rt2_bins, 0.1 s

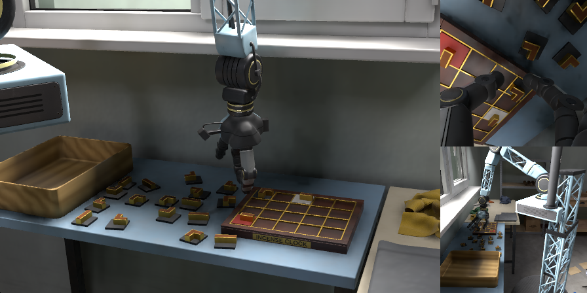R 636 120 82, 7 9 -99, 31 95 11, 27, tips 0 -26 176, 30 124 157, 0 24 178, -30 124 157. Camera -61 -992 624, 47 82 -33, 86 -51 -3

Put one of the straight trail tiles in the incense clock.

0 108 129 126 127 139 113 218 128 128 128 128 128 128 128 128 128 128 128 128
